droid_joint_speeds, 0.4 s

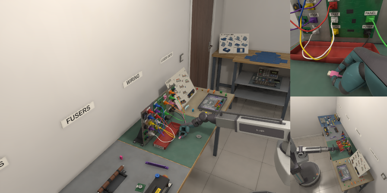R joints 15 81 116 44 -43 -5, 768 -61 864, 22 61 -76, 94 -33 1, 0, tips 17 37 120, 16 62 122, 7 33 77, -8 29 69, -17 31 61. Torso joints 601. Base. Camera 460 1287 1964, 35 -81 -47, -93 -37 -6

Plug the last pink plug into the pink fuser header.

[0.02, 0.13, -0.018, -0.09, -0.10, 0.11, 1.00, 0.000, -0.011, 0.006, -0.002, 0.022, 0.006, 0.000, -0.001, -0.012, 0.001, 0.000, -0.010, -0.001, 0.000, -0.007, 0.001, 0.000, 0.000, 0.000]
